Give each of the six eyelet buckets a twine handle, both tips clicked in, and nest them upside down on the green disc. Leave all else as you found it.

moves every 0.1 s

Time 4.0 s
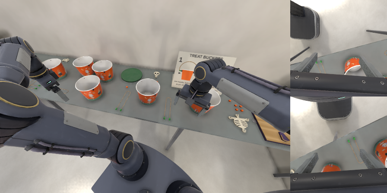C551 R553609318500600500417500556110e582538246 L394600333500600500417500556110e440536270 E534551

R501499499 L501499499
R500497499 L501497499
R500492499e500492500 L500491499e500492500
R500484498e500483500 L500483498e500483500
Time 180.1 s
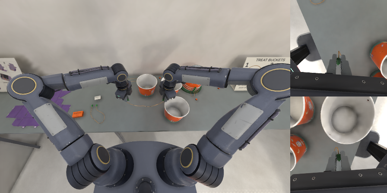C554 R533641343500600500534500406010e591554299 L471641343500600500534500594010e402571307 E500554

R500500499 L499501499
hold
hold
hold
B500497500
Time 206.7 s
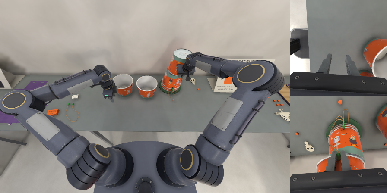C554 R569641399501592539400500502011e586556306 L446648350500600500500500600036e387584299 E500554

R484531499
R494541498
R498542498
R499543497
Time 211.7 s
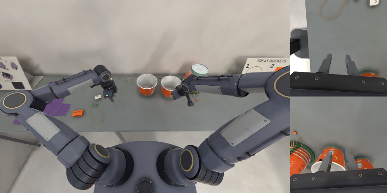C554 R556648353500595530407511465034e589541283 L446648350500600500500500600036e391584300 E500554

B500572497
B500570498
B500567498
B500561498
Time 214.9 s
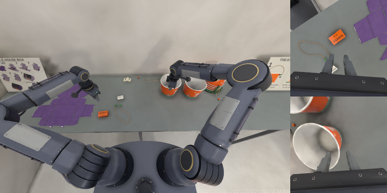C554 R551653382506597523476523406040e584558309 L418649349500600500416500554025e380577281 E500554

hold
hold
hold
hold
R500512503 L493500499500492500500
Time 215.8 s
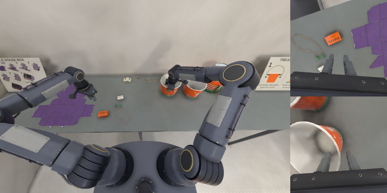C554 R551664385506597523476524406040e583564315 L410649348499600500405499532025e380574277 E500554

R501505500 L481499498500480500500e498500494
L480499498500480500500
L482500498500482500500
L489499499500488500500
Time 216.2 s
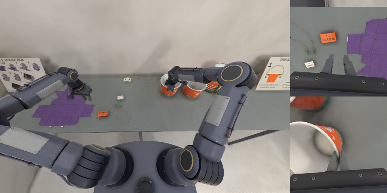C554 R551665385506597523476524406005e583565316 L402649348500600500400500504025e380574275 E500554

L497499499
hold
hold
hold
R499482497
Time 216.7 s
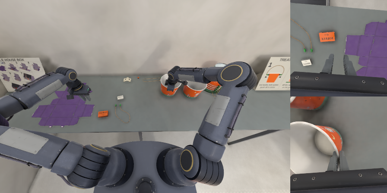C554 R551665385506597523476524406005e583565316 L401649348500600500400500500025e380573274 E500554

R495467494500498500500
R484469483500493500500
R474486472500487500500e501487488
R467496466500484501500 L500499499
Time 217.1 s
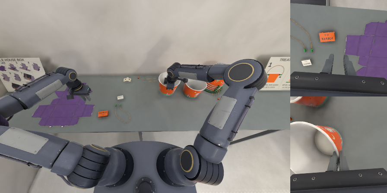C554 R545655379504597524485524404005e583558310 L402649348500600500400500500025e380573275 E500554

R466498464500484501500
R465499462500484500500
R467502464500485500500
R476514474500489500500
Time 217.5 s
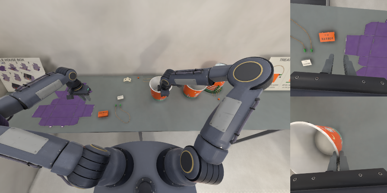C554 R533655366499597524505524403005e580554307 L401649348500600500400500500025e380573275 E500554

R487525485500494500500
R495526493
R499517497500499501529
R501508499
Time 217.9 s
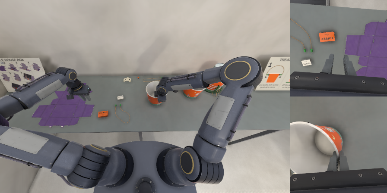C554 R527664361497597524513524404005e578557311 L401649348500600500400500500025e380573274 E500554

hold
hold
hold
hold
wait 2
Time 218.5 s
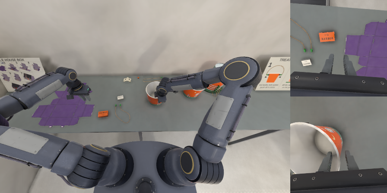C554 R527665361496597524513524404034e578557312 L401649348500600500400500500025e380573275 E500554

R501494497 L515513506
R501487496500500500491 L529527513e500518527
R504474492 L537534517e502524535
R507464489500502500500 L538534518e505524536
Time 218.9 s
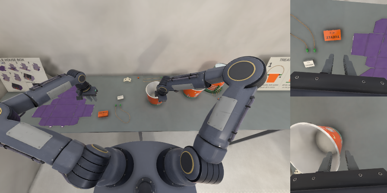C554 R528660359497597524513524404034e579554308 L411658352500600499400500500025e380579283 E500554

R508470489499509501500 L537533517e508523536
R507485493498515502500 L537534517e510524536
R506496496497519502500 L536534517e513525536
R506497497497520502500 L537534517e515526535
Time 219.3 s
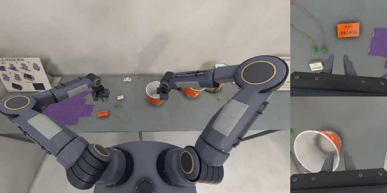C554 R531652356499597522495522403025e580549302 L425672360500600499400500500025e384589299 E500554

R507497496497520502500 L536533517e518526534
R507497496498518502500 L534531515e519525531
R505498497499511501500 L522519510
L509507503
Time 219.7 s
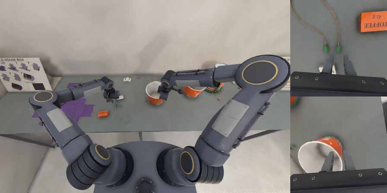C554 R533651355501598519471519406025e579548300 L438685366500600499400500500025e391598310 E500554

R500499498500501500500
hold
hold
R504499498499507501500 L501509491501494500500
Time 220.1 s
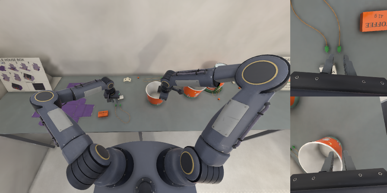C554 R533651355502598519470519406025e579548300 L438685366500600499400500500025e391598310 E500554

R507498497498515502500 L501519484501489500500
R508498496498520502500 L501522484500491500500
R507498495498520502500 L501517491500497500475
R508499495497520502500 L500510495
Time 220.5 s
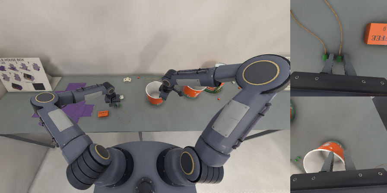C554 R535650354503599516448515416025e579547299 L439693361500600500401500490025e390600310 E500554

R508498495497520502500 L500503498500500500500
R508498496498519502500e503500499
R507498496498518502500
R506499497499511501500
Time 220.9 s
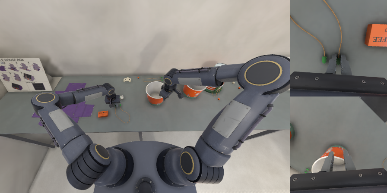C554 R538650353504599511426510433025e579547298 L439694361500600500401500490011e390601310 E500554

hold
R500499499500500500500
hold
R500500499
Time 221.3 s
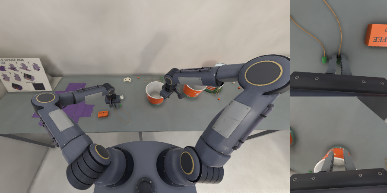C554 R539650352504599510424510436025e579546298 L439694361500600500401500490010e390601310 E500554

hold
hold
hold
R478500502500504501500 L494482499500502500500e495494493
R454500506499508501500 L486467499500506500500
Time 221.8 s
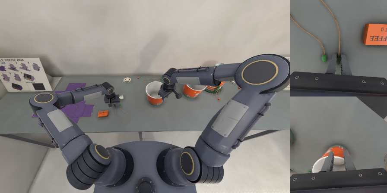C554 R533650353503599510422509438025e578547299 L437689361500600500400500492010e389600309 E500554

R440500508499510501500 L477464499500511500500
R442500509499510501500 L472473499500516500500
R442501508499510502500 L470476499500519500500
R442501508499509502500 L470477499500519500500e489493482
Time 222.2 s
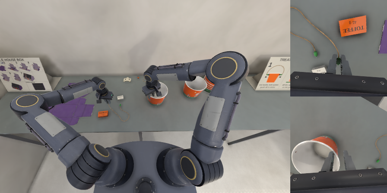C554 R510650357504600507414507450025e563551310 L426678361500600500401500514010e385592301 E500554

R443501508499509502500 L470478499500519500500
R442501509499510502500 L469478499500519500500
R444502508499510502500 L470478499500519500500
R445505508499509502500e458524515 L471477499500519501500
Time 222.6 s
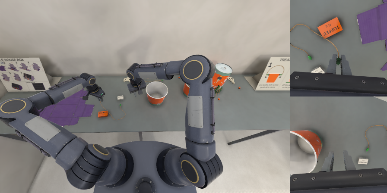C554 R486652361502600505408504462025e546558317 L413669361500600500409500541010e381589293 E500554

R449512507499509502500e459528515 L471478499500520501500
R454521507499509501500 L470478499500519500500
R459531506499509501500 L470478499500519500500e495498489
R461539505499510502500 L470477499500519500500e495500490
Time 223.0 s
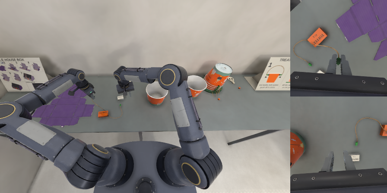C554 R467662364502600502403502475025e529570322 L401660361500600500423500564010e379586287 E500554

R464543505499510502500 L470478499500519501500
R465543505499509501500 L473479499500518501500
R465545505499509501500 L483486498500512500500
R467542505500509502500 L495494499500504500500
